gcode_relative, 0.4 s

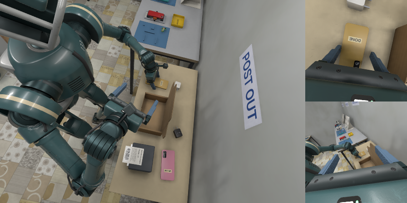R 385 -96 399, 25 92 -30, 96 -27 -5, 110. L 435 230 23, 37 -1 -93, -6 -100 -1, 88. Base. Camera 419 -342 862, 3 45 -89, 97 20 13

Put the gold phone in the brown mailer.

T2 G91 G1 X6.4 Y9.3 Z14.9 A0.0 B-0.1 C0.5 S88.0
